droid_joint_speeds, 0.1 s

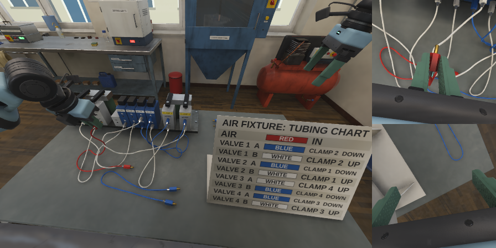R joints 133 35 -93 45 105 -104 -60, 621 -363 1190, 6 17 -98, 95 -31 0, 110. L joints 103 71 -72 118 81 -87 41, 478 355 1041, 32 -3 -95, -8 -100 0, 15. Torso joints 451. Base. Head 5 44. Camera 169 7 1370, 72 6 -69, 9 -100 0

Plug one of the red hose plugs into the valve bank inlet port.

[0.00, 0.00, 0.00, -0.01, 0.00, 0.00, -0.01, 0.00, -0.24, 0.04, -0.07, -0.24, -0.31, 0.39, 0.00, 1.00, 0.000, 0.000, 0.000, 0.00, 0.00, 0.00]
